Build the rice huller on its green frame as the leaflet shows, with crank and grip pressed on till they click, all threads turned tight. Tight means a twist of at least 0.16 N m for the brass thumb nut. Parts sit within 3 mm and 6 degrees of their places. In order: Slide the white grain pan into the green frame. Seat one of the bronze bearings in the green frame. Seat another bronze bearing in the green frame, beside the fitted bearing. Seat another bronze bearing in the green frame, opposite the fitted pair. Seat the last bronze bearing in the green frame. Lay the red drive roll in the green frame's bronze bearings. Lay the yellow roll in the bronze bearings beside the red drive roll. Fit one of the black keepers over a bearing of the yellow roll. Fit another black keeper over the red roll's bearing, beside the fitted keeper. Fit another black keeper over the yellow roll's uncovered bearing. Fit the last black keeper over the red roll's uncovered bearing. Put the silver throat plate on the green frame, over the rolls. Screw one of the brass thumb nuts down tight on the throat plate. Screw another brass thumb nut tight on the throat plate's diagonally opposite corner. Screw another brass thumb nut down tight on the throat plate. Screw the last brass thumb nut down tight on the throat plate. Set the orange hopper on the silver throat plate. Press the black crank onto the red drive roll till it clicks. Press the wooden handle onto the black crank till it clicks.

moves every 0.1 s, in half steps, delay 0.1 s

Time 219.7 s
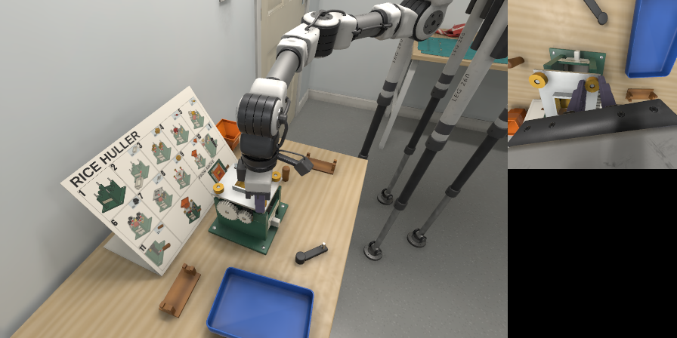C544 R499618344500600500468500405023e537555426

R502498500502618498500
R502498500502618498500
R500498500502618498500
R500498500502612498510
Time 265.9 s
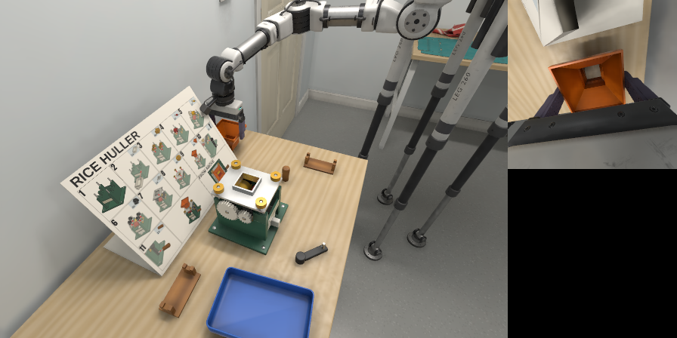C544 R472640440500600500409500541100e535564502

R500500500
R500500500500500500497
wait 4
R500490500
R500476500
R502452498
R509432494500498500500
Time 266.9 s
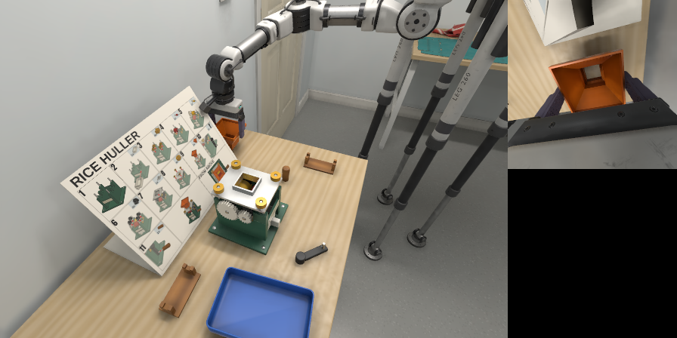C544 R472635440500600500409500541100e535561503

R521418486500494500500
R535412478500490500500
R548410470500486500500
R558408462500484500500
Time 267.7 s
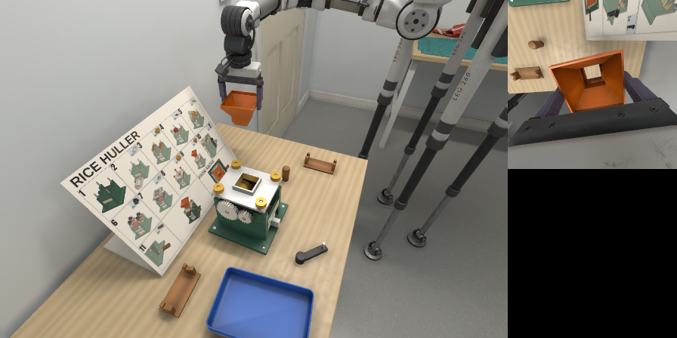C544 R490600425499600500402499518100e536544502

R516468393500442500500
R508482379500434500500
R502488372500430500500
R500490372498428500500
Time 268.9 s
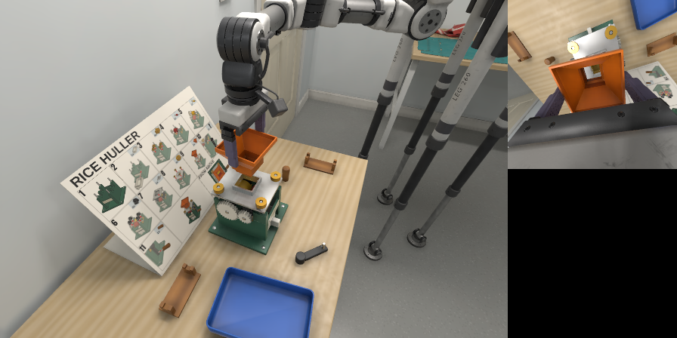C544 R492597361500600500454500411100e532545442

R498508489
hold
R500500500500500500500
hold
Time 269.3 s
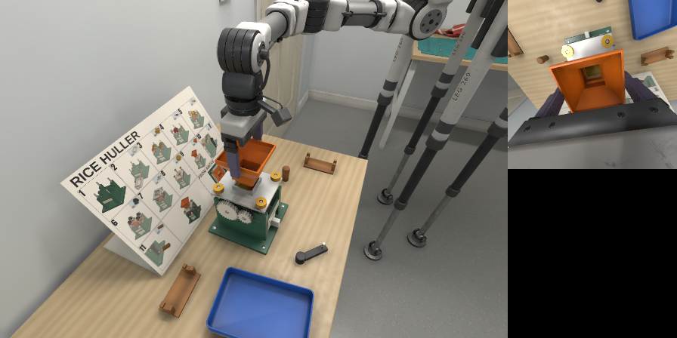C544 R492598360499600500458500409100e532546440

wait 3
R498502500
R498506500
R498512500
R500516500502500500500
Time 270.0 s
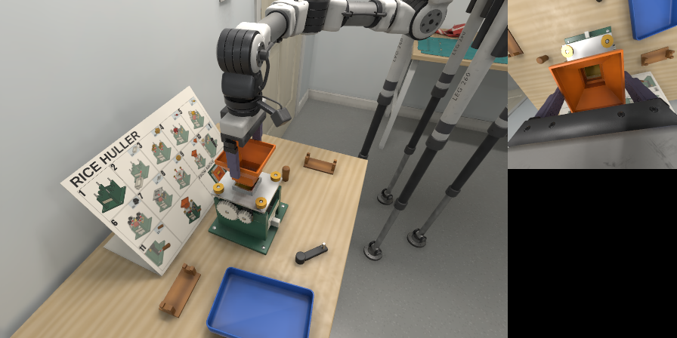C544 R492599360499600500458500409100e532547440

R500518500
R500518500
R500516500
R500510500
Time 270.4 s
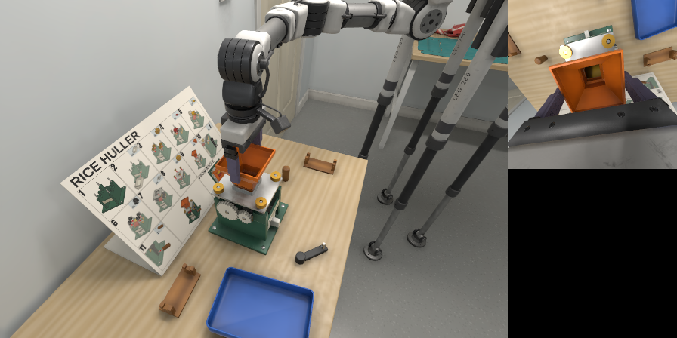C544 R492603360499600501458500409100e532548440

R500504500
hold
hold
R500500500500500500510
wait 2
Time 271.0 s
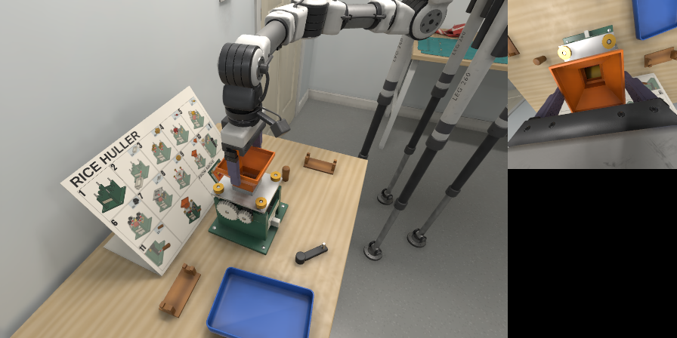C544 R492604360499600501458500409100e532549440

hold
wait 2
R500496500
R500488500
R500472500
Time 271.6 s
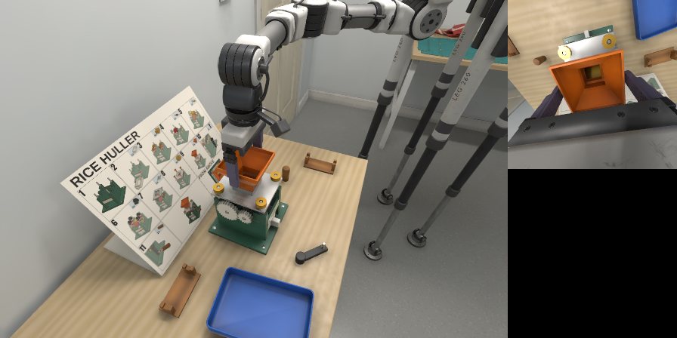C544 R491603360499600501458500409110e532548440

R500454500
R500446500
R500454500
R500472500
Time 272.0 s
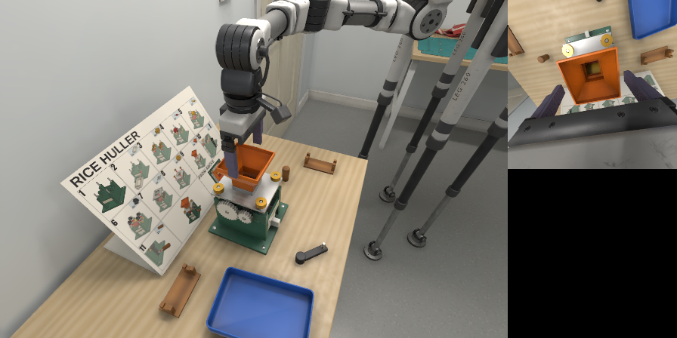C544 R492593360499600501458500409110e533543439

hold
hold
hold
R500500500
hold
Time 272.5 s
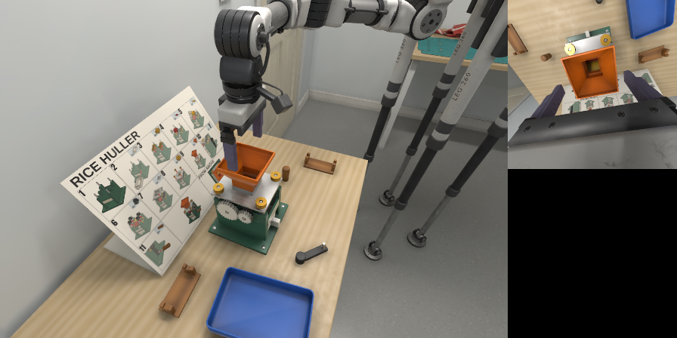C544 R492592360499600501458500409110e533543439

B499504498
B497511494
B495519490
R500500498 B494525486
B493531482
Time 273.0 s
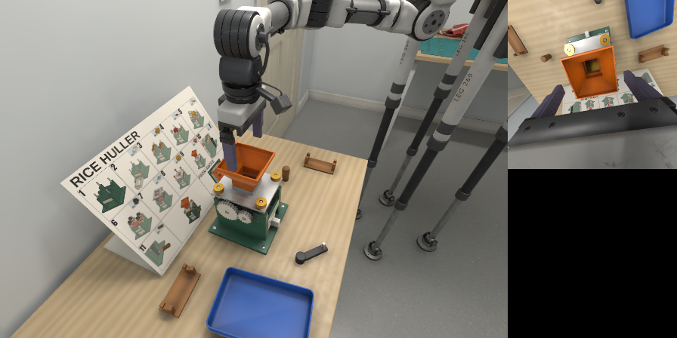C544 R492592358499600501455500410110e535543437

B491536479
B490540478
B490541477
B490542476
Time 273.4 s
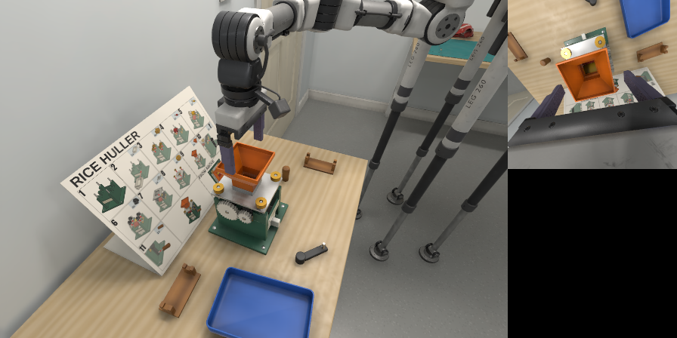C544 R492592356499600501451500413110e540543431

B490541476
B491538478
B492534481
B493529484
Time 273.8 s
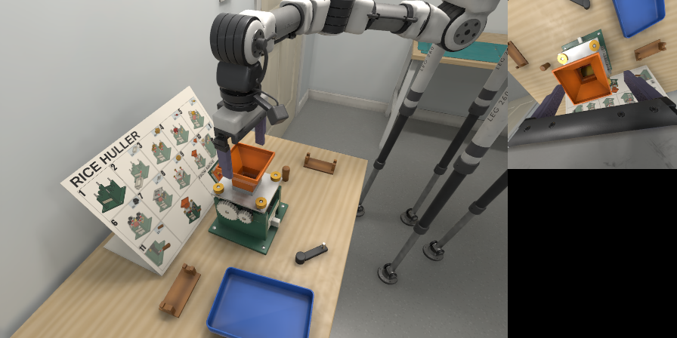C544 R491592353499600501444500417110e544543425

B494523487
B496516491
B498508495
B499505498
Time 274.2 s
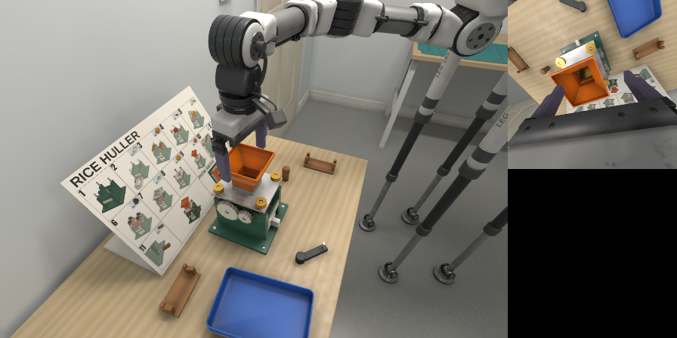C544 R491592351499600501442500418110e546543422

B497509500
B494519500
B492528500
B491535500
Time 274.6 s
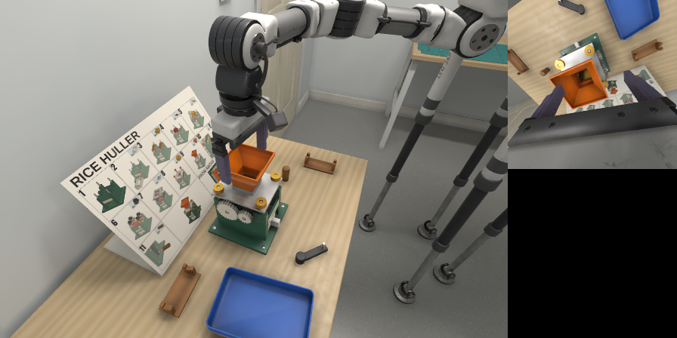C544 R493592345499600501442500419110e548543416

B490537500
B490535500
B491530500
B494523500
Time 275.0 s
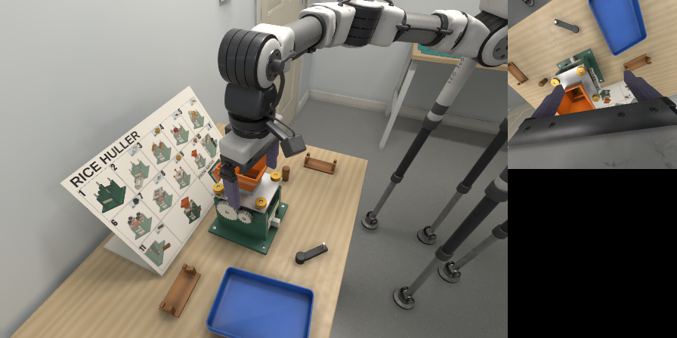C544 R497592332499600501442500418110e553543401

B496513499
hold
hold
hold
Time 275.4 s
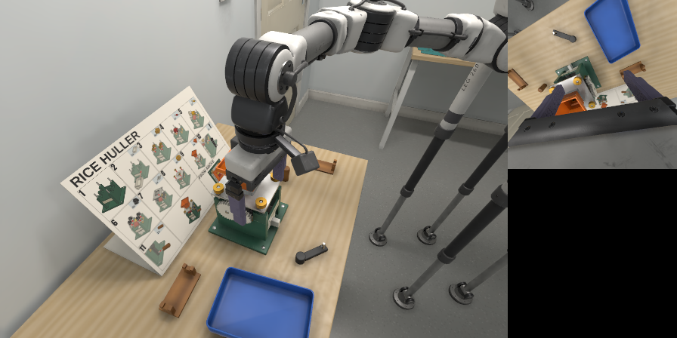C544 R499592328499600501442500419110e554543398

hold
hold
hold
hold
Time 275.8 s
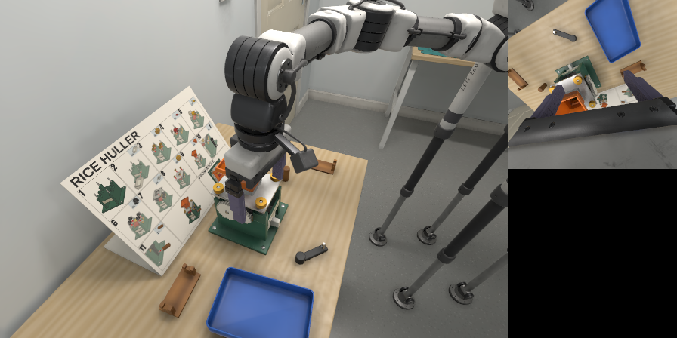C544 R499592328499600501442500419110e554543398

hold
R508508500498492498500
R516520499495480493500
R533544500492464486500
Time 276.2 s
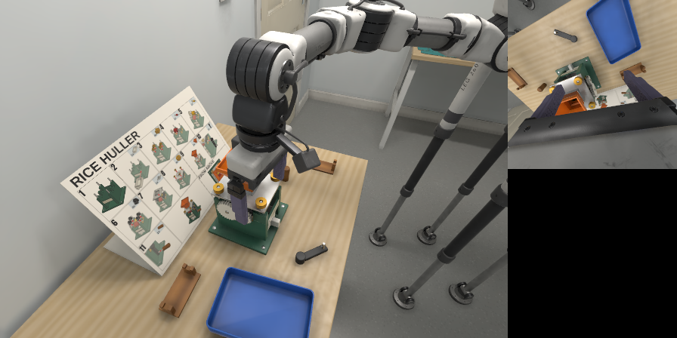C544 R501594328501600499447500415110e554544400

R547566499492448478460
R563584502491432472460
R570592505492422466460
R572596507498420465500
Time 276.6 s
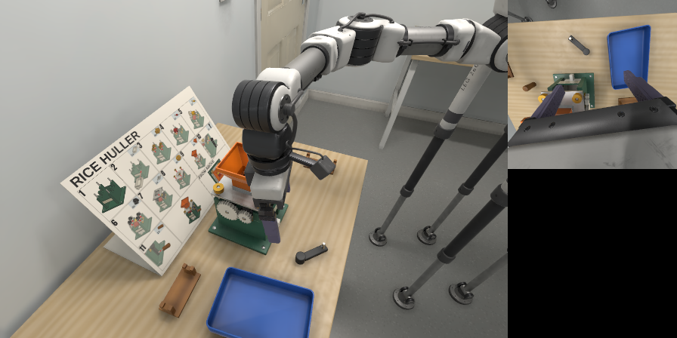C544 R514612328524597500497501400103e552555402

R570596507502424466500
R556596506505438474460
R539596507506454481463
R522590504504472489500
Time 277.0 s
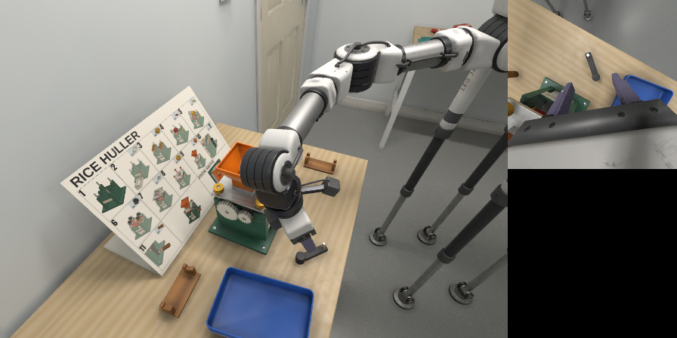C544 R525632330538591516537501407070e554566394

R510580502
R502558502500496500500
R500536500
R500518500
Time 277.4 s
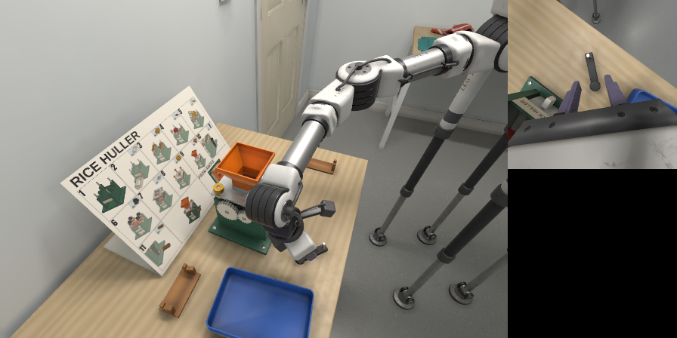C544 R525643330538591518541501409044e556573390

hold
hold
hold
hold
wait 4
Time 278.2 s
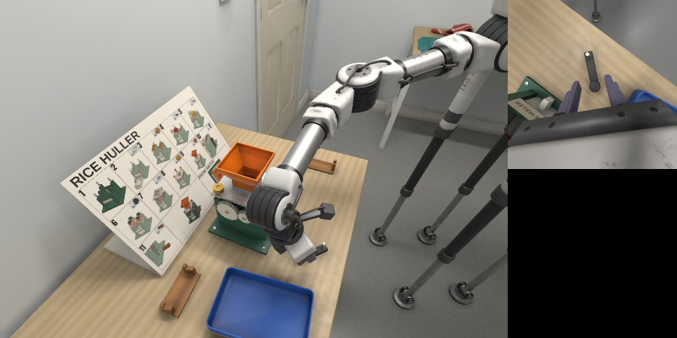C544 R525643330538591517540501409044e556573391

R498508500
R498516500
R498530500
R498540500
R500536500
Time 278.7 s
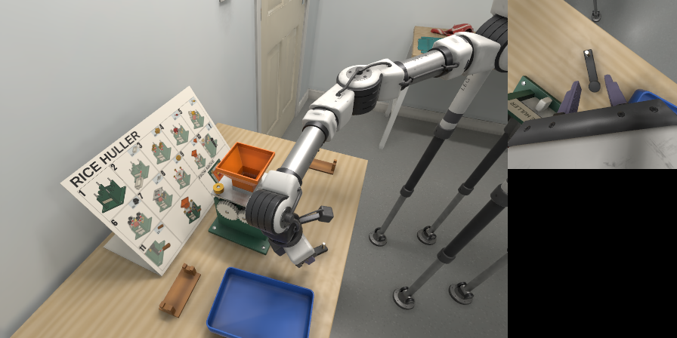C544 R525649330538591517540501409044e557576389

R500524500
R500512500
hold
hold
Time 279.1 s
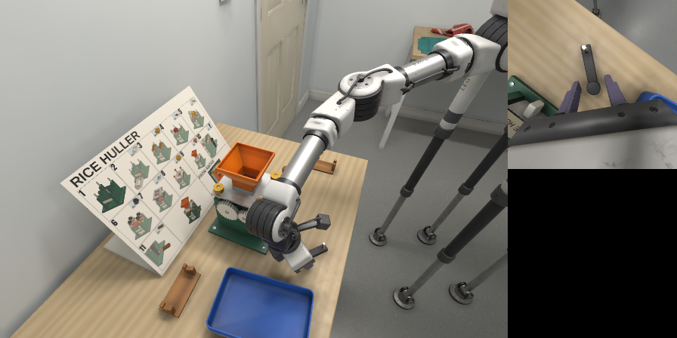C544 R525652330538591518540501409044e557577388

R500500500500500500460
R500500500500502500460
R500502500500500500460
hold
R500500500500500500460
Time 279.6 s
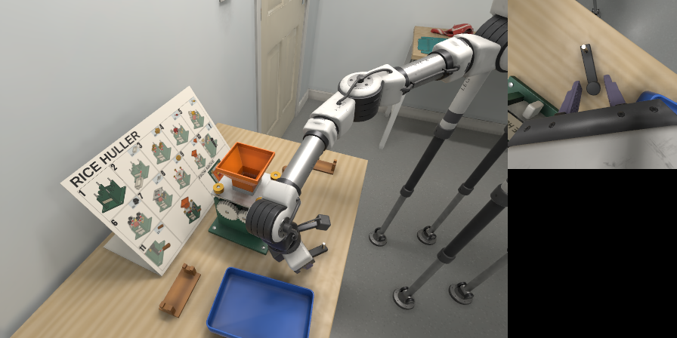C544 R525652330538591517540501409027e557577388

R500500500500500500473
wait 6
R500488500
R500472502
R501446506495498507500
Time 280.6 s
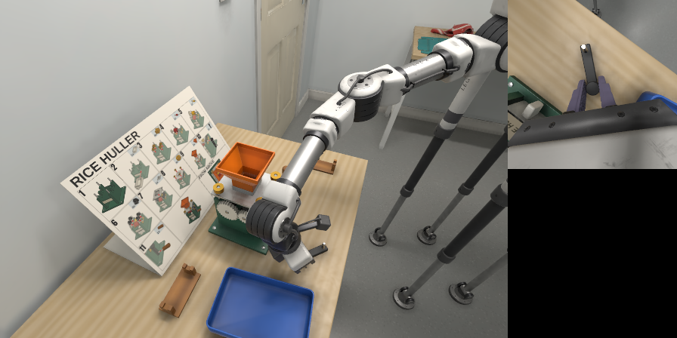C544 R525651330538591518540501409023e557576389

R503426515491496517500
R507414530486492530500
R509412540481488537500
R513408551479482537500e497450634
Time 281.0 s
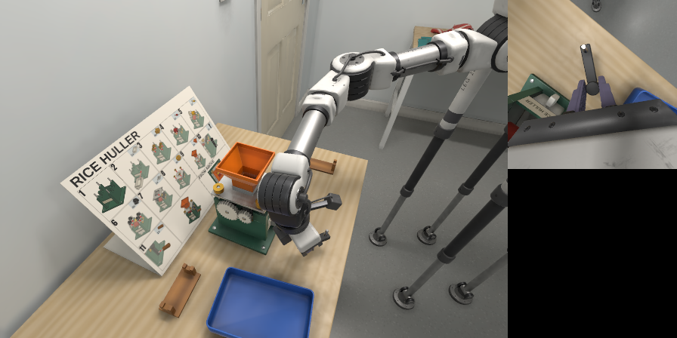C544 R526634335519598510545501411023e553566410

R515402562480478533500
R512404567485478526500
R510412567489476516500
R504434566492476509500
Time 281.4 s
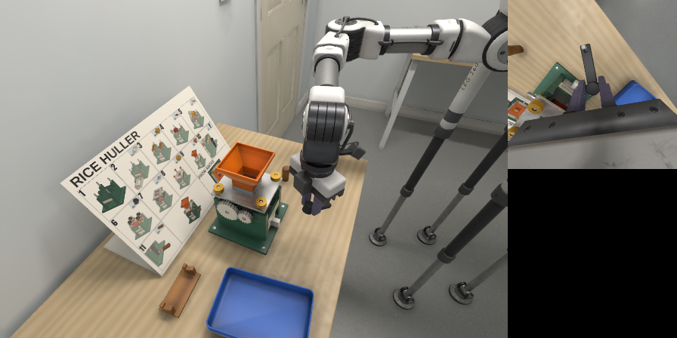C544 R528614349498600500559501419023e556556435

R500458567495476505500
R492478566495476503500
R486492563495476505500
R477498559490478510500
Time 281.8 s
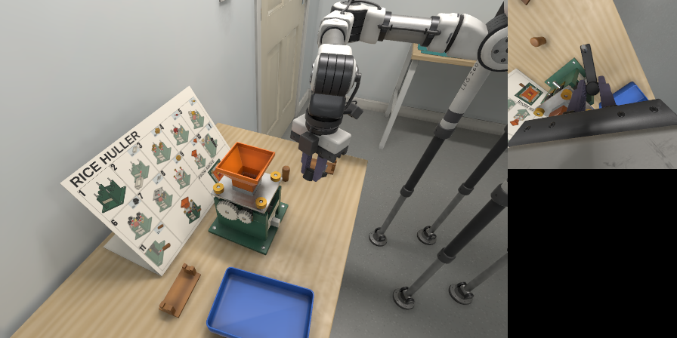C544 R528608361495600496570500429023e561554449

R469500557483478517500
R461500554469478523500
R454498548456478530500
R448492541438478539500
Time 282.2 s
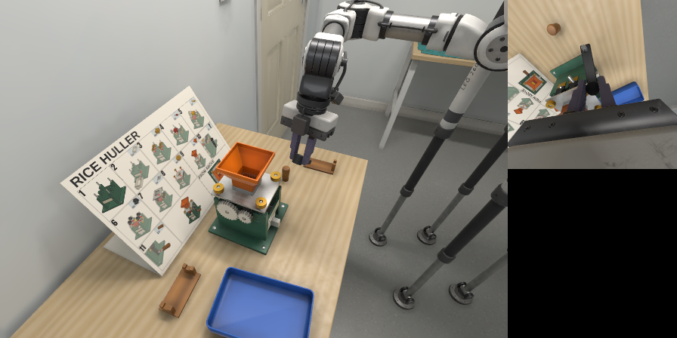C544 R521608372484596478581500441023e573562467

R442486536422478548500
R445482530417482550500
R455482524420486544500e613676503
R469500513443492532500
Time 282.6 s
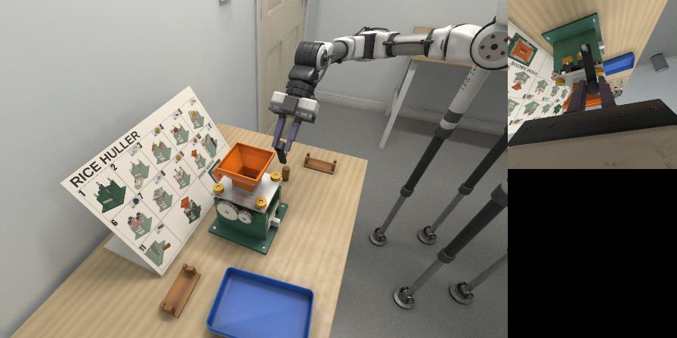C544 R510605379464562431589500454023e598594479

R483524505468496516500
R494554501489498506500
R500580500
R500592500
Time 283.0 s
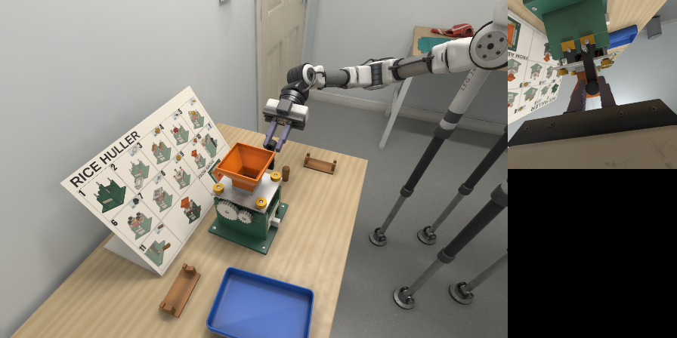C544 R507612381460542418590501456023e606609473

R500590500500500500500
R500570500
R500548500
R500524500
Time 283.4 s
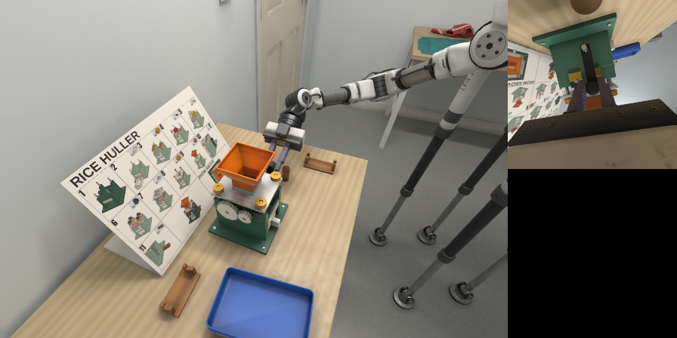C544 R507630380460541418590501456023e610616470

R502508500
hold
R500500500
hold
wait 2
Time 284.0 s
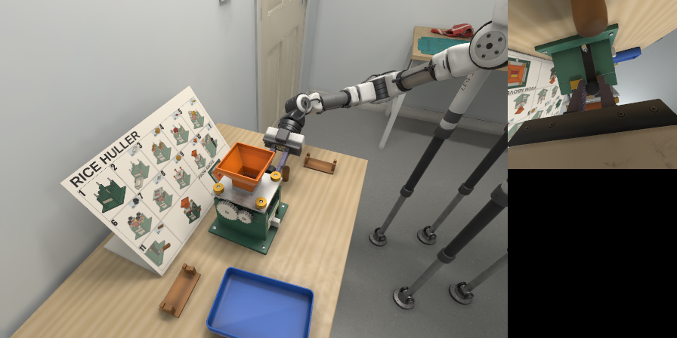C544 R507631380460542418590501456023e610616469

R500500498
R499500494
R498502487502498500500
R495502483
R493502480
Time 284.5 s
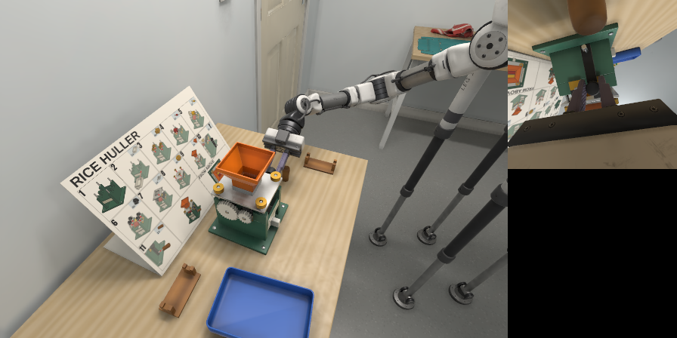C544 R507631378461542418590501457023e608615469

R492502478
R490500480
R490502478
R490504478
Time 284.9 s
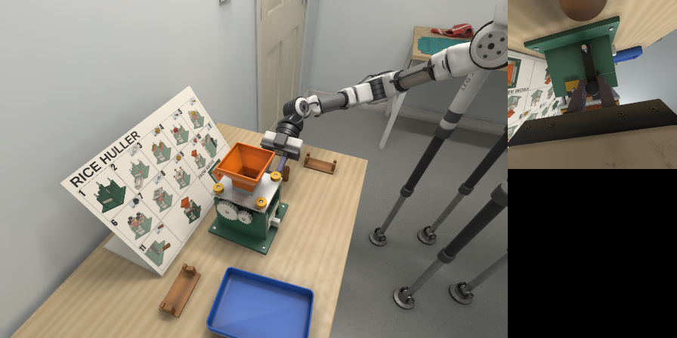C544 R505631374461542418590501457023e605615467

R491504482
R492504480
R492504478
R492504478
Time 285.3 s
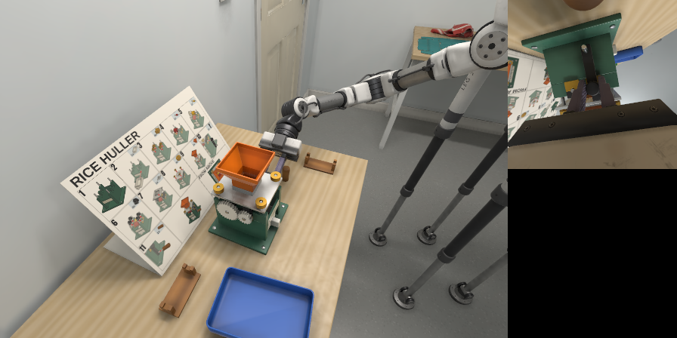C544 R504631374461543419591501458023e604614467

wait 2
R494504478
R493504480
R497504485
R500504492
R502504498
R506504503
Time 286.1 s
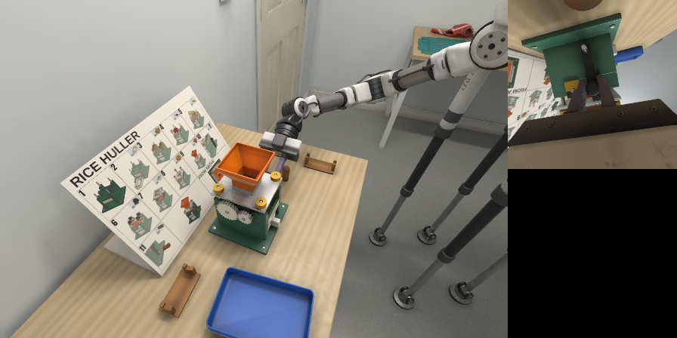C544 R504631374461543419590501457023e605615467

R507504505
R507504507
R503504507
R503504507
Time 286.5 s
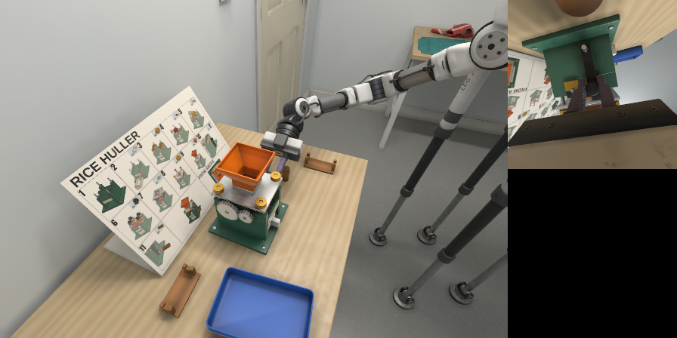C544 R505631374460542418590501457023e606615468

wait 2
R501504504
R500504502
R500504500
R498504500502500500515
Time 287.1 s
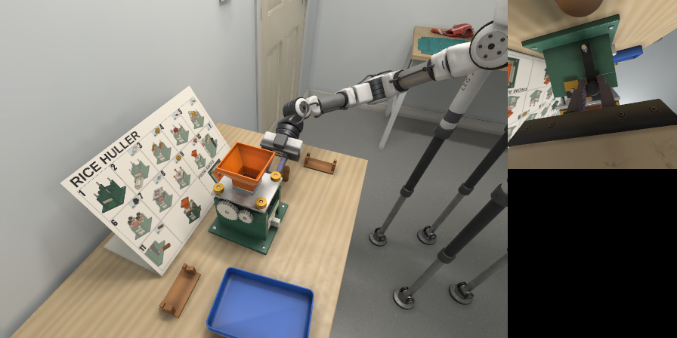C544 R505631374461542418590501457023e606615468

R498504498
hold
hold
hold
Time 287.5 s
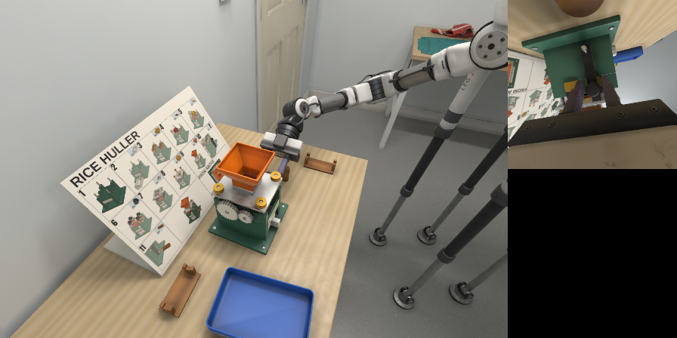C544 R505631374460543419590502457038e605615467

R500500502
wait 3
R500490500
R500476500
R500452500
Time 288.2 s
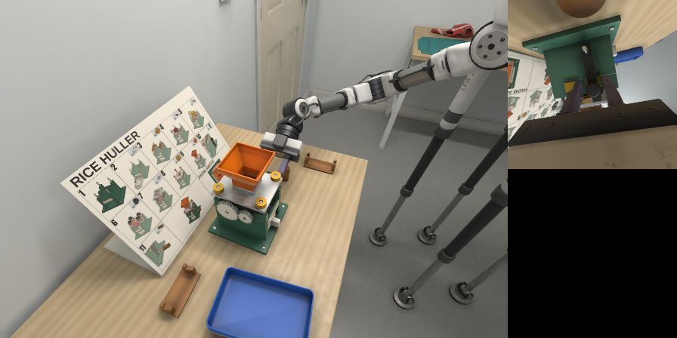C544 R505629374460543419590502457038e605614468

R502432500502500498500
R503424505516508491500e463436532
R504430511532520480500e449410535
R509454518551534467500e427388523
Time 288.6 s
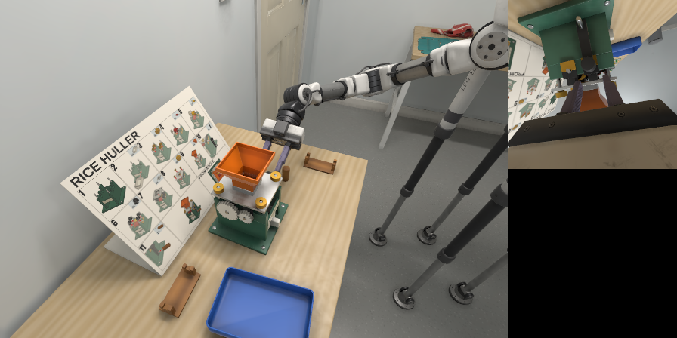C544 R505617375459550424589501454038e598602474

R514476525563548455500e406368501
R516494532563560445500
R522502535556568441506
R526506533541572445500
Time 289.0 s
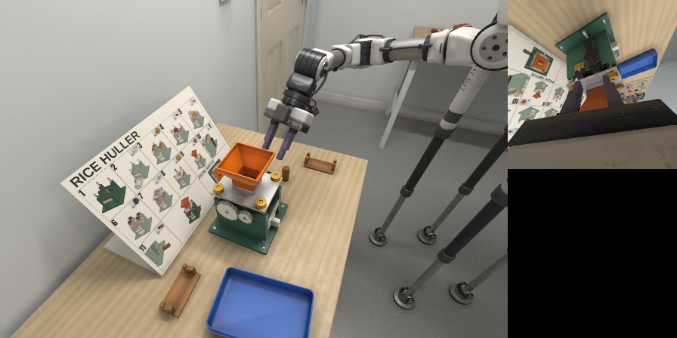C544 R509612381466590473562500422038e578576470

R527506530527574452500
R525504527515574466500
R522504522506572479500
R521504520501572494500
